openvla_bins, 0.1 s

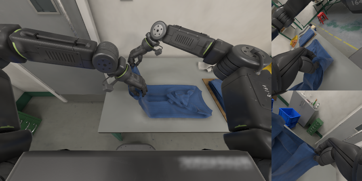R -2 -139 516, -6 58 81, -100 -3 -5, 0, tips 11 38 102, 18 47 106, 3 54 105, -10 45 102, -23 45 92. L 3 19 404, -5 58 81, -100 -3 -4, 0, tips 14 -48 98, 17 -61 105, 3 -58 105, -11 -56 102, -24 -57 92. Base. Head 0 54. Camera 704, 0 -58 -82

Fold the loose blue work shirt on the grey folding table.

127 128 128 128 128 128 0 128 128 128 128 128 128 128 128 128 128 128 128 128 128 128 127 128 128 128 128 128 0 128 128 128 128 128 128 128 128 128 128 128 128 128 128 128 128 120 128 128 128
